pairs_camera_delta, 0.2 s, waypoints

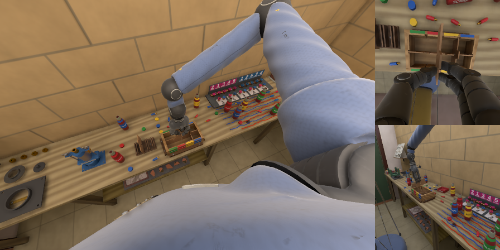R -45 45 827, 0 45 89, 92 -35 17, 0, tips 0 -11 176, 15 11 178, -15 10 178. Base. Head -15 57. Camera 1726, 0 -54 -84

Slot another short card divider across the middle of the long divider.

position x=+17 y=+11 z=+22 rotation rx=+0.4 ry=+0.6 rz=+0.2 thumb thumb_x=+0 thumb_y=+13 thumb_z=-6 index index_x=+0 index_y=-9 index_z=-4 middle middle_x=+0 middle_y=-10 middle_z=-4 | base forward=+0 left=+0 turn_left=+0.0
